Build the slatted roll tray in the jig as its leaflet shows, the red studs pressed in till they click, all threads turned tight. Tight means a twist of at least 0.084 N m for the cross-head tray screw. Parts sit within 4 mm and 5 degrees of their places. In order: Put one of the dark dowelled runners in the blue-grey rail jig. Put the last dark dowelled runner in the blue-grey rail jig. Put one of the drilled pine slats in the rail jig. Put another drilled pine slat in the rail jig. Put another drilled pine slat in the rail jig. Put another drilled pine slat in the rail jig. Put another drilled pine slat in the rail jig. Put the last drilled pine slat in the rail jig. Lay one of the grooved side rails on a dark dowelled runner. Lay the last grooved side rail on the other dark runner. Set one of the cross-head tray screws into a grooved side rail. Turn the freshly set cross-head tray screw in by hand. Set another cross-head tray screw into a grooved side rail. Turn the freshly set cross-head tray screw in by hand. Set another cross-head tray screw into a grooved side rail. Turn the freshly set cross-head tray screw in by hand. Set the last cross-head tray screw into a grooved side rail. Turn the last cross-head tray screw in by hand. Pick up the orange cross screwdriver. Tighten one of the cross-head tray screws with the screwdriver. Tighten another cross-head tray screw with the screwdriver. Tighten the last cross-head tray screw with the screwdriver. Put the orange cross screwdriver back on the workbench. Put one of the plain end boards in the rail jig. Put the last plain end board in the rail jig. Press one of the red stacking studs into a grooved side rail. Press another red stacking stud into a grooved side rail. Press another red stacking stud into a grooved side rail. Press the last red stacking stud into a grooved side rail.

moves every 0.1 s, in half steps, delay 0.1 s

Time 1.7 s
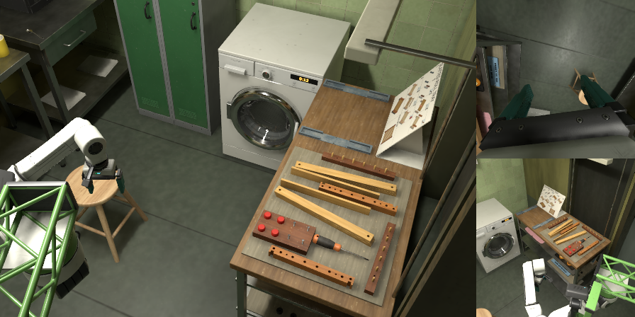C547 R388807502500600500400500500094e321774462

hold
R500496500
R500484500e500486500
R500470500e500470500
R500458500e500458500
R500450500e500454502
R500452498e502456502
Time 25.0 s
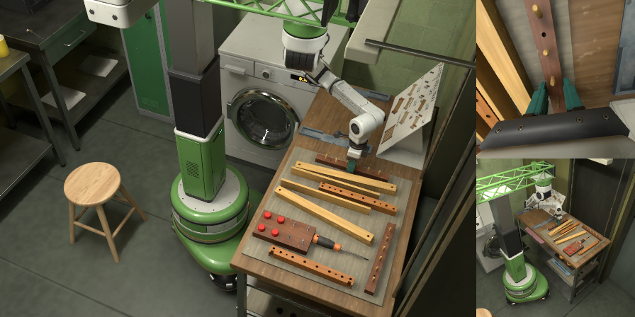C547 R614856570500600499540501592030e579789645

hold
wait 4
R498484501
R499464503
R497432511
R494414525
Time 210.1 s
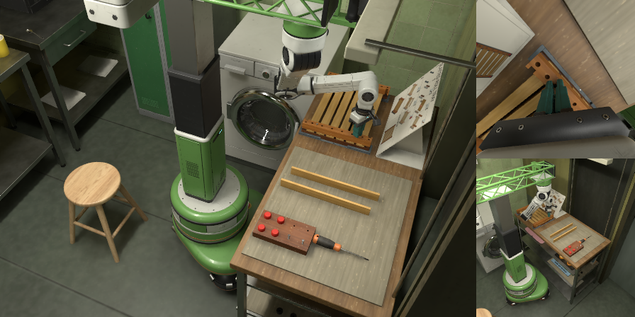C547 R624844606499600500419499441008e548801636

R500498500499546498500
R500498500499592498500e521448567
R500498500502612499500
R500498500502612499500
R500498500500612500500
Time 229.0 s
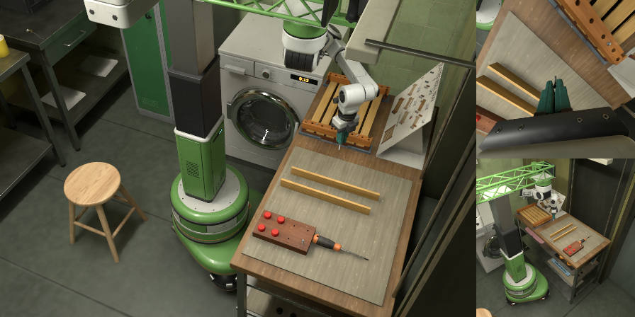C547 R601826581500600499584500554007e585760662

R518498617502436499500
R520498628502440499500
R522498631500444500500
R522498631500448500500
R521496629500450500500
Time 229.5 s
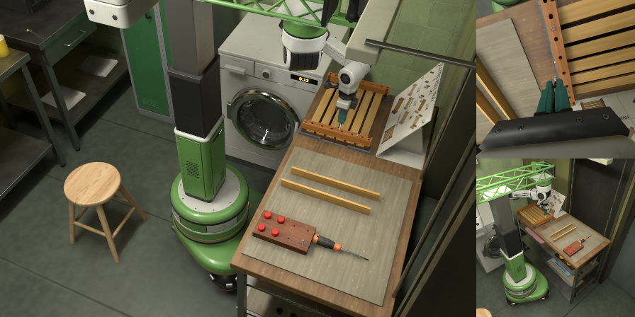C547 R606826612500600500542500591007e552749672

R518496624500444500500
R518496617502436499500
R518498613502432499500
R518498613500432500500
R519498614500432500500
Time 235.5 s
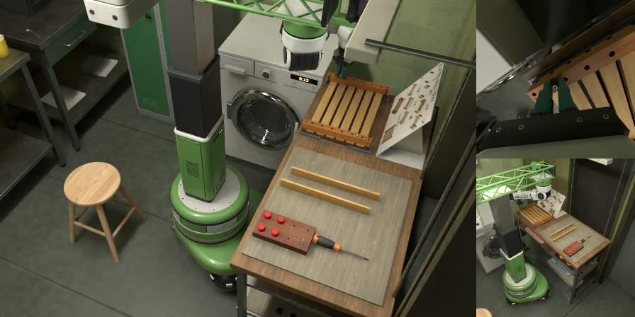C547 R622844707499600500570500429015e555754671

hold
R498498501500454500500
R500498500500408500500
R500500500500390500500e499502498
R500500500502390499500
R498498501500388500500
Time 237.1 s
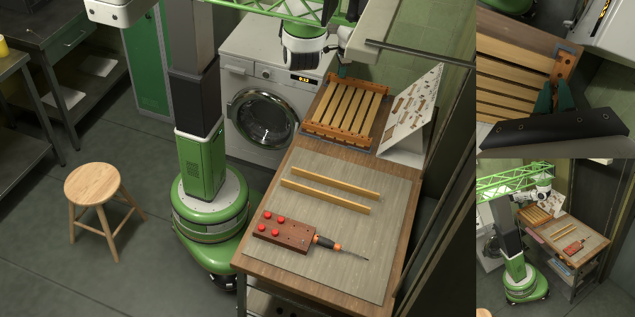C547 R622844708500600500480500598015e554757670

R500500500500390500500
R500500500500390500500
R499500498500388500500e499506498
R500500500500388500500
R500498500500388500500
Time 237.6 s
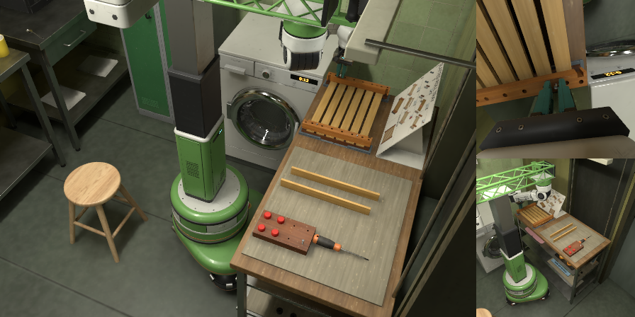C547 R622844707500600500406500534015e554758669

R500500500499388498500e499506498
R500498500499388498500
R500500500500388500500
R499500498500388500500e498508497
R499500498500388500500
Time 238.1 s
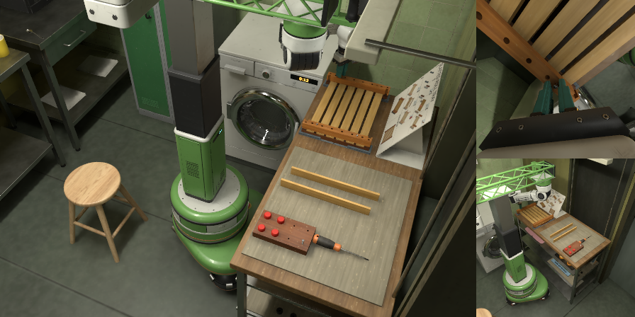C547 R622844708500600500422500438015e553760668

R498498501500388500500
R500498500500390500500e501508497
R500500500500396500500
R500500500500434500500
R500500500500474500500
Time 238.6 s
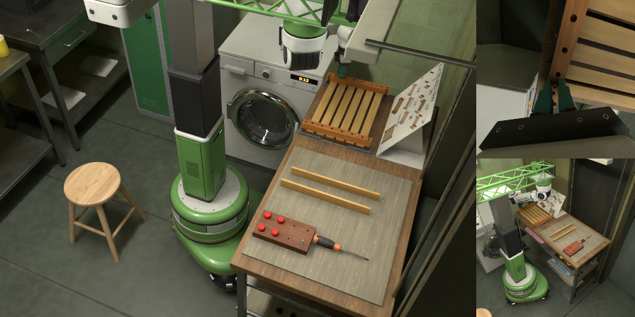C547 R622844708500600500510500400015e553763667

hold
R500498500500500500491
hold
hold
hold
hold
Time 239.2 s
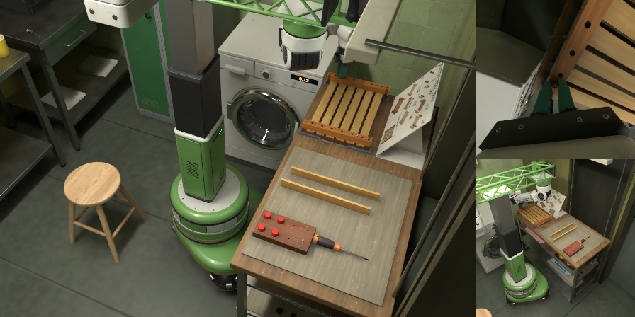C547 R622843708500600500521500402015e553763667

hold
R499500498
hold
R499500498500500500497
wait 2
R499500498500546500500
R499500498500590500500e501488506
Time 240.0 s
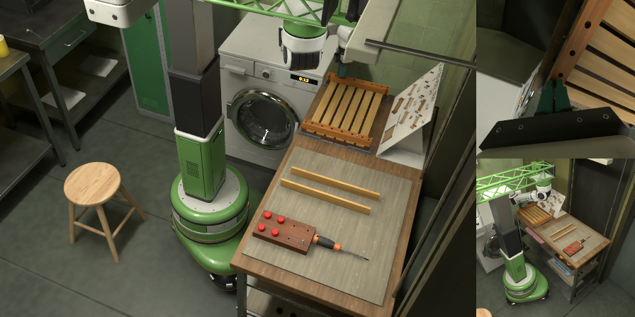C547 R622843708500600500518500402007e553763667

R500500500500610500500
R500500500500612500500
R499500498500612500500e503490505
R499500498500612500500
R500500500500612500500
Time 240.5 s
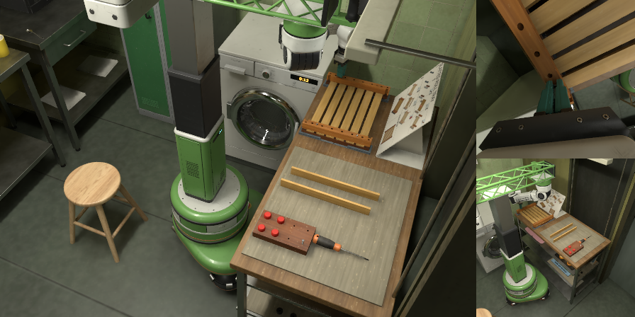C547 R622843708500600500427500431007e553761668

R500500500500612500500e503492505
R500500500501612502500
R500500500500612500500
R500500500500612500500e504492502
R500500500500612500500
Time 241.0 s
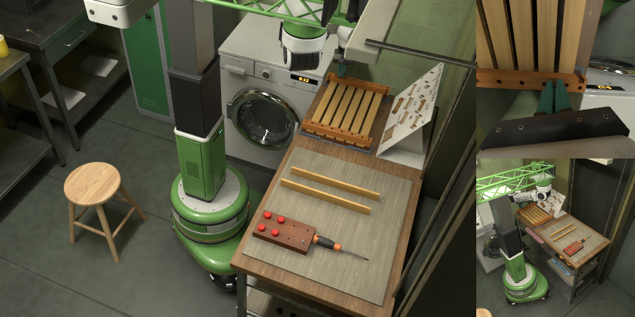C547 R622844708500600500404500526007e553759669

R500500500500612500500
R500500500500612500500e502494503
R500500500500612500500
R500500500500612500500
R502500499500610500500e500492500
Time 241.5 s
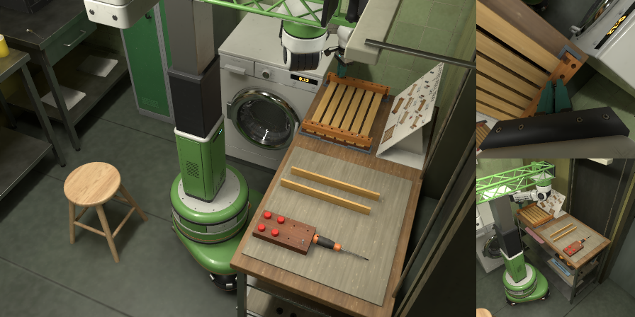C547 R622844708500600500472500596007e554757670

R502500499502610499500
R502500499500612500500
R500500500500612500500e501494502
R499500498499612498500
R499500498499612498500
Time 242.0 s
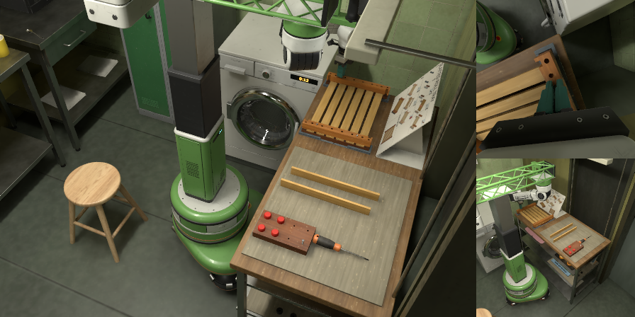C547 R622844708500600500567500574007e554756670

R501500497500612500500e502494503
R499500498500612500500
R499500498500612500500
R499500498500612500500e504496502
R499500498500612500500
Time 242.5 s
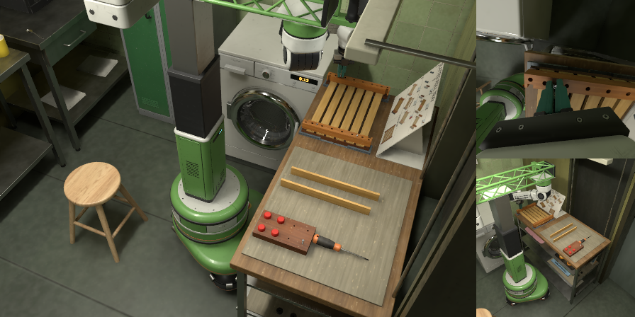C547 R622844708500600500598500482007e554755671

R500500500500604500508
R499500498500566500500
hold
hold
R500500500500500500500
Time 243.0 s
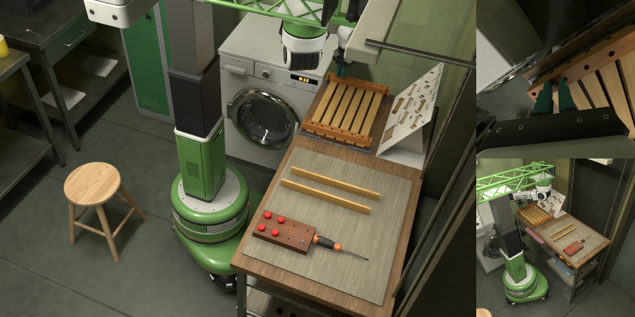C547 R622844707500600500571500429015e554754671

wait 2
R500498500500454500500e504496502
R500498500500410500500
R499500503500390500500
R498500501500388500500e499506498
R500500500500388500500
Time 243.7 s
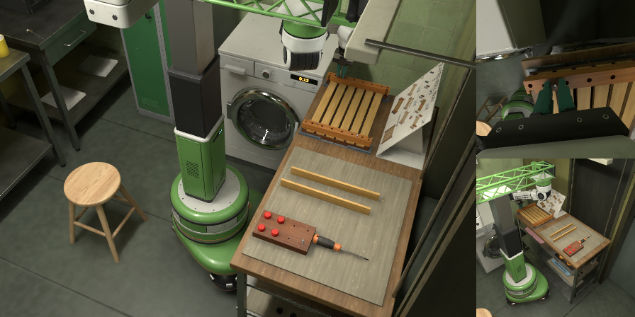C547 R622844708500600500596500473015e555755671

R499500498500388500500e500500500
R499500498500388500500
R500498500500388500500
R500500500500388500500e499504498
R500500500500388500500
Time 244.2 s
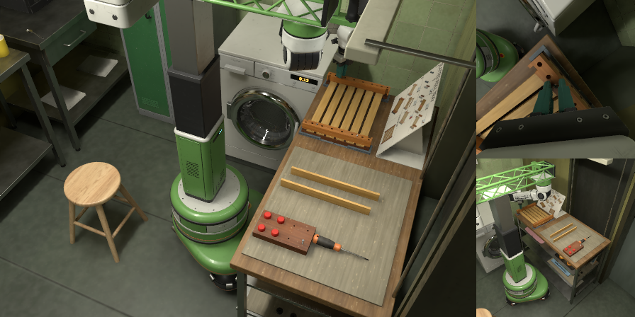C547 R622844708500600500573500568015e554756670

R500498500500390500500e500500500
R500500500500388500500
R500500500500388500500
R499500498500388500500e500504500
R500498500500388500500
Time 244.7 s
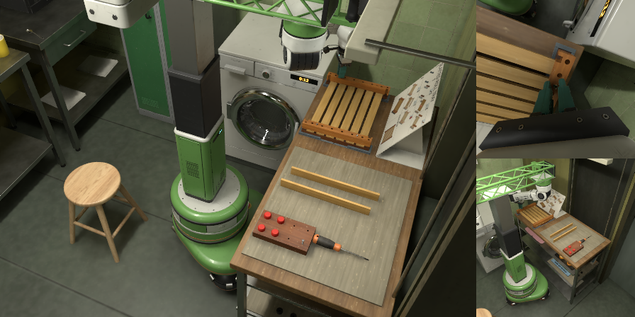C547 R622844708500600500480500598015e554757670

R500498500500388500500
R500500500500388500500e498506497
R500500500500390500500
R502500499500390500500
R501500497500388500500e499504498
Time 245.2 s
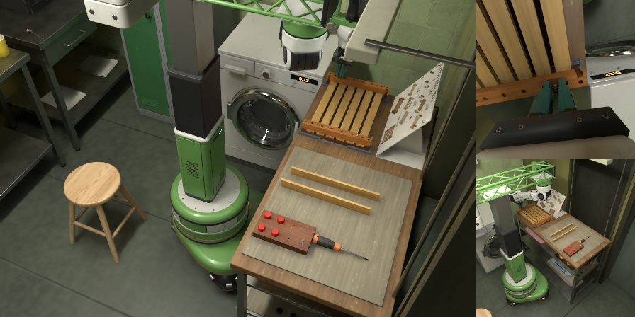C547 R622844708500600500406500534015e554758669

R500498500500388500500
R498498501500388500500
R500500500500388500500e497508495
R500500500500388500500
R500500500500388500500e498506497
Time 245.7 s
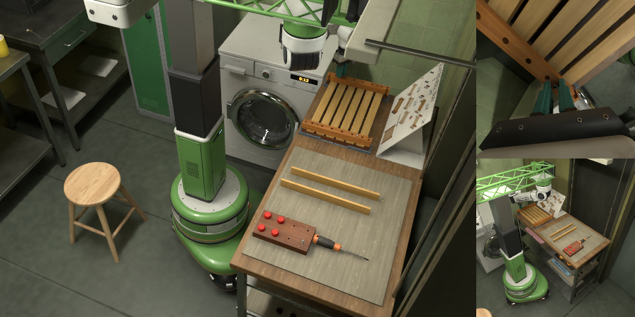C547 R622844708500600500422500438015e554760668

R499500498500388500500
R500498500500390500500e495506496
R500500500500396500500
R500500500500434500500
R500500500500474500500
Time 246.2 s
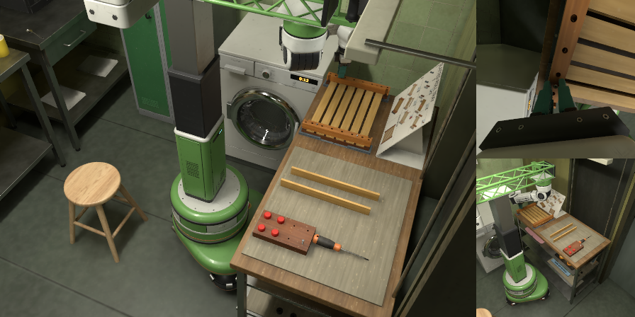C547 R622844708500600500510500400015e553763667

hold
R499500498500500500491
hold
hold
hold
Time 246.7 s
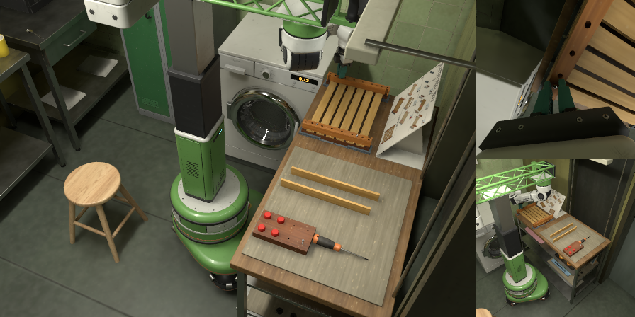C547 R622844707500600499521499402015e553763667

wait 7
R500498500500500500497
hold
hold
R500498500500546500500e499492503
R500498500500592500500
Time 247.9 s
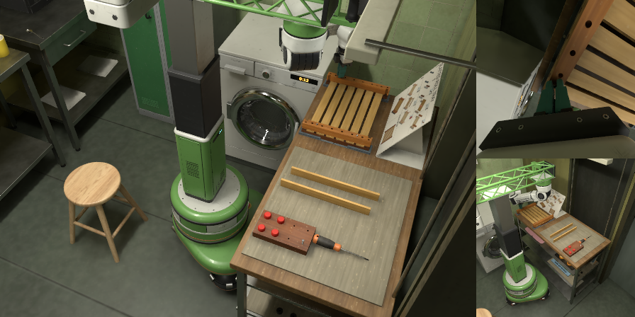C547 R622844708500600500521500402008e553763667

R500498500500610500500e500488504
R502498499500610500500
R502498499500612500500
R502498499500612500500e500488504
R499498498499612498500
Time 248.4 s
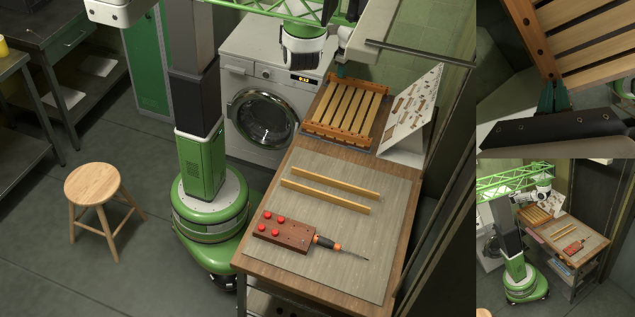C547 R622844708499600500435499424008e554761668

R499498498499612498500
R499498498500612500500e502490503
R500500500500612500500
R500500500500612500500
R499498498500612500500e500492504
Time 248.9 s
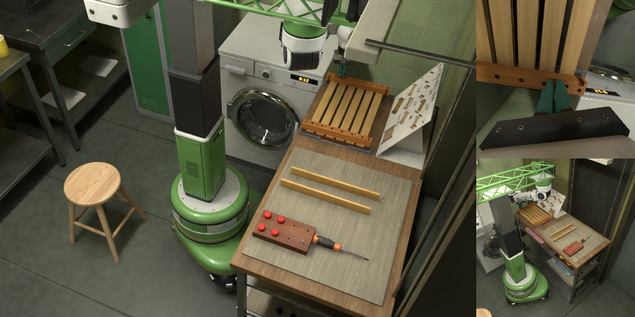C547 R622844708500600500401500517008e554759669

R499498498500612500500
R499500498500612500500
R499498498500612500500e502492503
R500498500500610500500
R500498500500610500500
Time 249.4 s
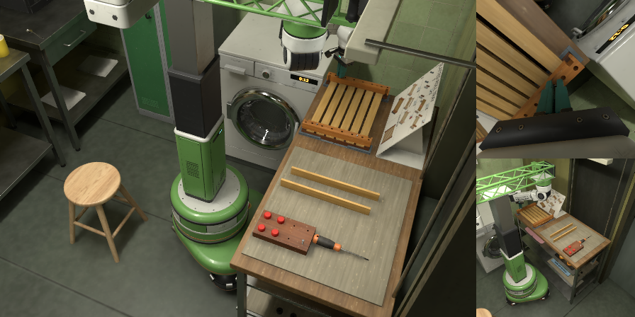C547 R622844708500600500463500593008e554757670

R499498498500612500500e502492503
R499498498500612500500
R500498500500612500500
R500498500500612500500
R500498500500612500500e502492503
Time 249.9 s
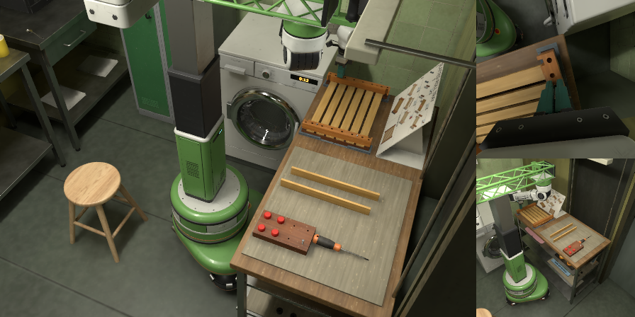C547 R622844708500600500559500581008e554756670

R500498500500612500500
R500498500500612500500
R500498500500612500500e501494502
R500498500500612500500
R500498500500612500500
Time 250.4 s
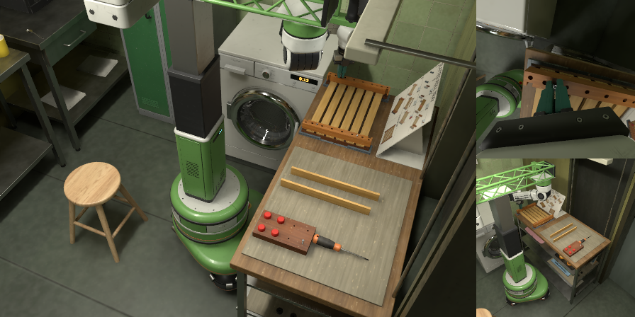C547 R622844708500600500600500491008e555755671

R500498500500604500507e501494502
R500498500500566500500
hold
hold
R500498500500500500500
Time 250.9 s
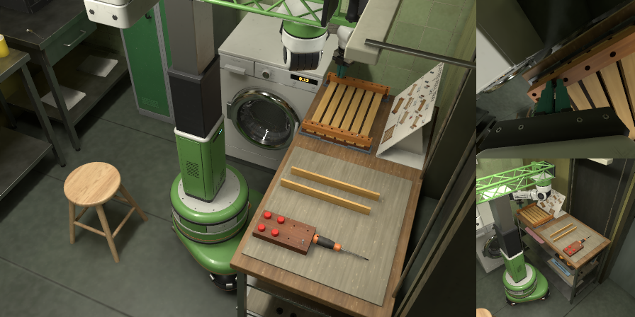C547 R622844708500600500571500429008e555754671

hold
hold
R499500498
hold
hold
R500500500
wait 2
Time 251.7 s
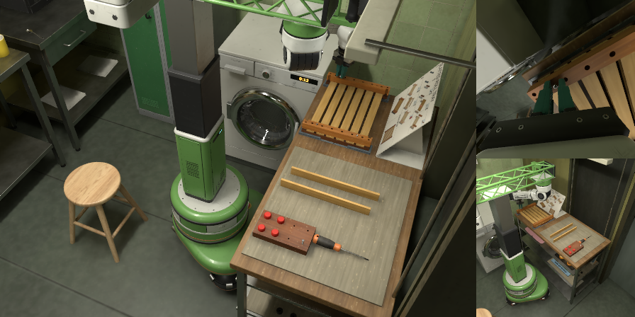C547 R622844708500600500571500429015e555754671

R500500500500454500500
R500500500500410500500
R500500500500390500500e496502498
R498498501500388500500
R500498500500388500500e500500500
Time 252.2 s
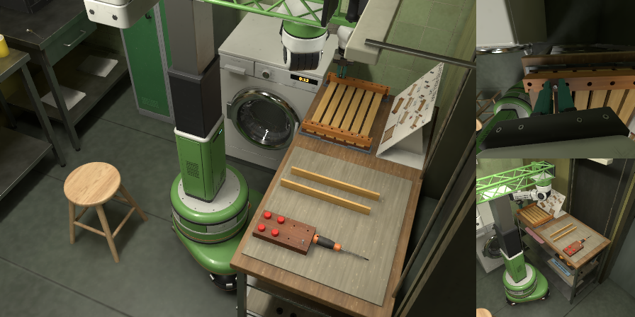C547 R622844708500600500599500483015e555755671

R500500500500388500500
R500500500500388500500
R499500498500388500500e497502499
R499498498500388500500
R500498500500390500500
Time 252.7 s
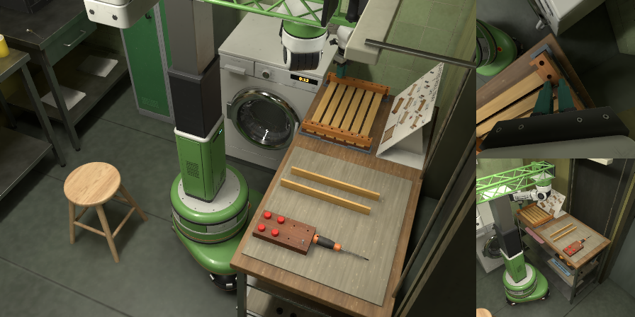C547 R622844708500600500566500576015e554756670

R500500500500390500500e502504499
R500500500500388500500
R500498500500388500500
R499500498500388500500e500504500
R500500500500388500500
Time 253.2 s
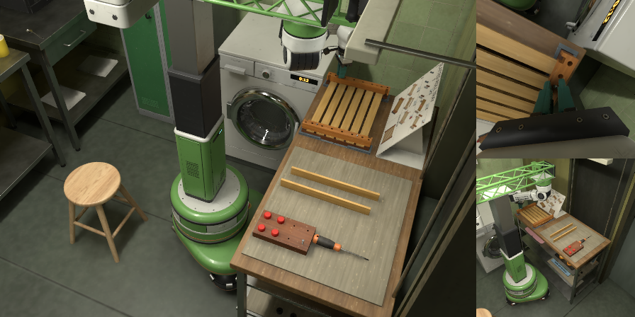C547 R622844708500600500470500595015e554757670

R500500500500388500500
R500498500500388500500e501504497
R499500498500388500500
R502500499499388498500
R500500500499388498500e500506500
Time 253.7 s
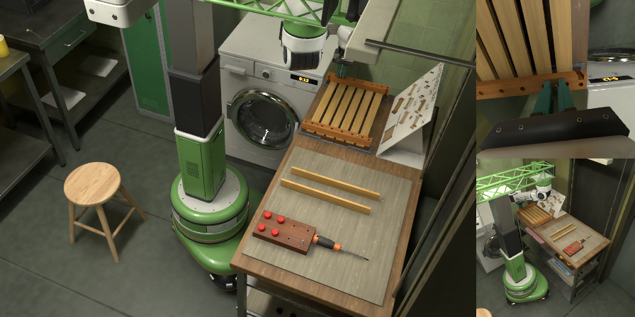C547 R622844708500600500403500524015e554758669

R498498501500390500500
R500498500500390500500
R499500498500388500500e502506499
R499500498500388500500
R500498500500388500500
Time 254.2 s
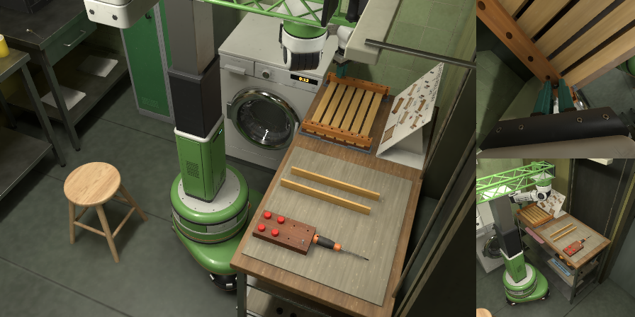C547 R622844708500600500428500430015e553760668

R500500500500388500500e500510496
R500500500500388500500
R500500500500396500500e501506497
R500500500500434500500
R500498500500474500500
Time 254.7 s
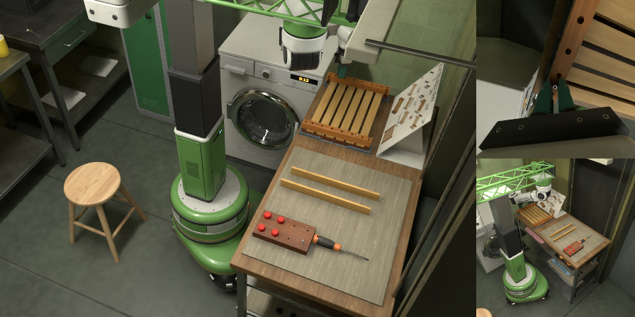C547 R622844708500600500516500401015e553763667

hold
R500500500500500500492
hold
hold
hold
hold
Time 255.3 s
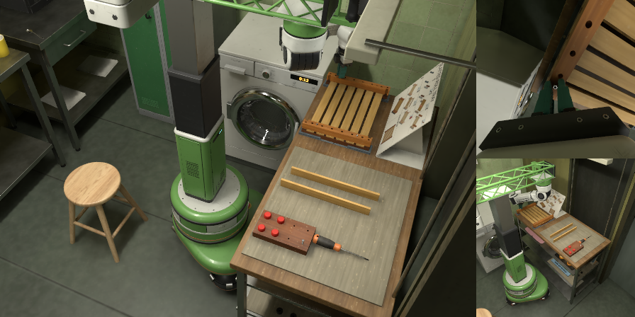C547 R622844708500600500521500402009e553763667

hold
R500498500500500500497
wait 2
R499498498500546500500
R499498498500592500500
R500498500500610500500e498488504
R500498500500612500500
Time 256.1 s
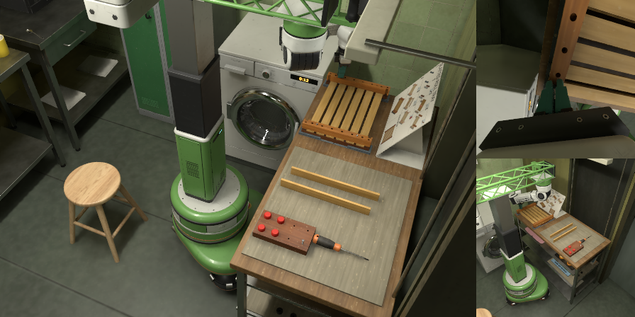C547 R622844708500600500489500401008e553762668

R500498500500612500500
R500498500500612500500e500488504
R500498500500612500500
R500498500500612500500
R499498498500612500500e503492505
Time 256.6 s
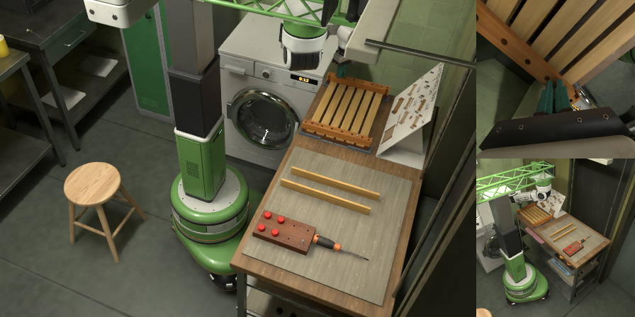C547 R622844708500600500410500457008e554760669

R499498498500612500500
R500498500500612500500
R500498500500610500500e502492503
R500498500500610500500
R500498500500612500500
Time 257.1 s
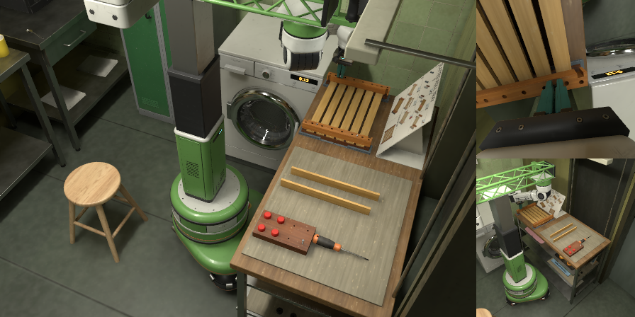C547 R622844708500600500416500554008e554758669

R500498500500612500500e502492503
R500498500500612500500
R500498500500612500500
R500498500500612500500e501492502
R500498500500612500500
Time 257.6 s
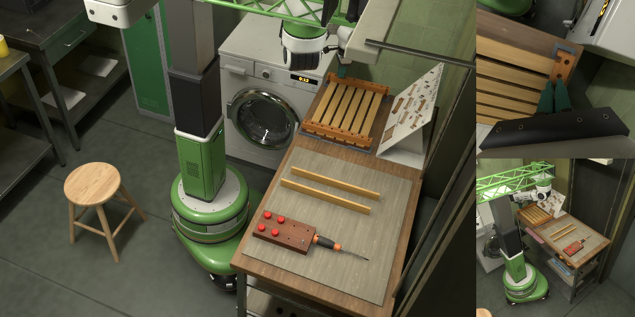C547 R622845708500600500502500600008e554757670

R500498500500612500500
R499498498500612500500e502494503
R499498498500612500500
R500498500500612500500
R500498500500610500500e501494502
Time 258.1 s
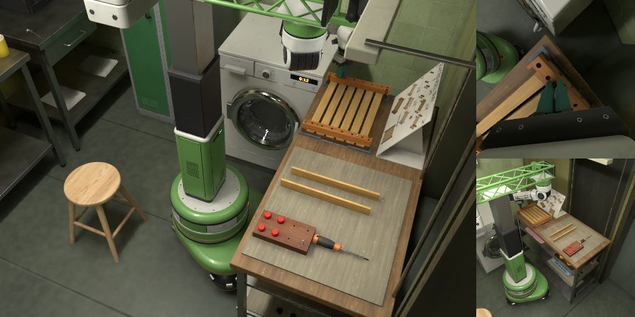C547 R622845708500600500586500550008e555755670

R500498500500610500500
R499498498500612500500
R499498498500612500500e501494502
R500498500500604500507
R500498500500566500500
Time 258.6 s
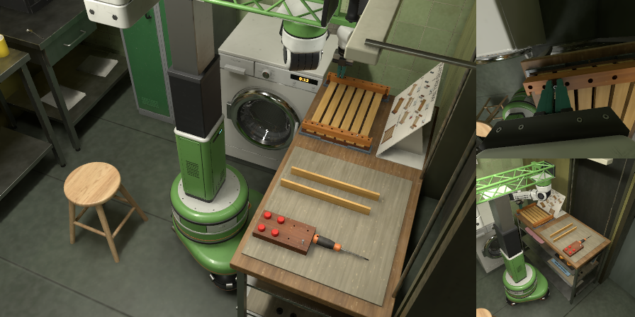C547 R622845708500600500588500453008e555755671

R500498500500526500500
hold
hold
hold
R499500498500454500500
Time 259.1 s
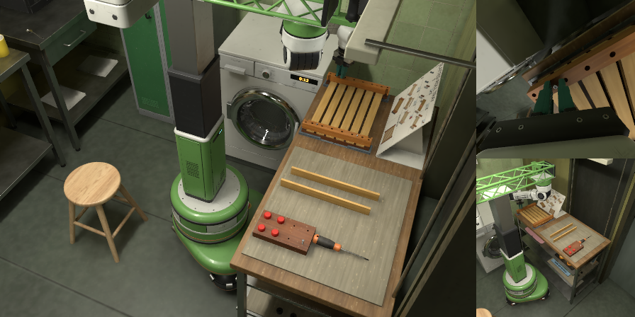C547 R622844708500600500570500429015e555754671

R499500498500410500500e501500502
R500500500500390500500
R500498500500388500500
R500500500500388500500e499502498
R500500500500388500500
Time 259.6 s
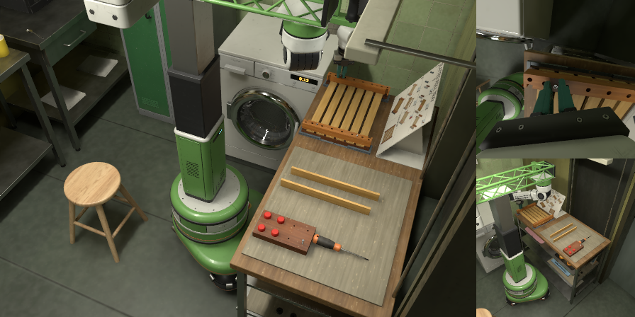C547 R622845708500600500600500504015e555755670

R500500500500388500500
R499500498500388500500e497502499
R499500498500388500500
R500498500500388500500
R500500500500388500500e499504498
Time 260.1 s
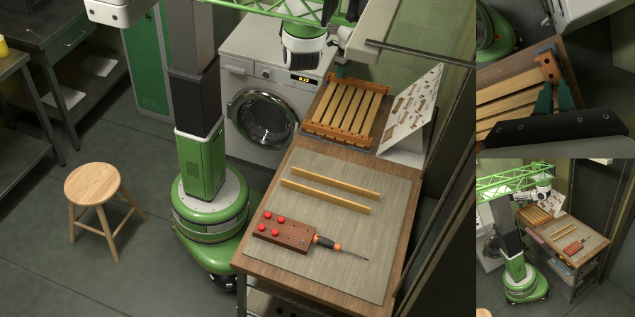C547 R622845708500600500549500587015e554756670

R500498500500390500500
R500498500500390500500
R500500500500388500500e501504497
R500500500500388500500
R500498500500388500500
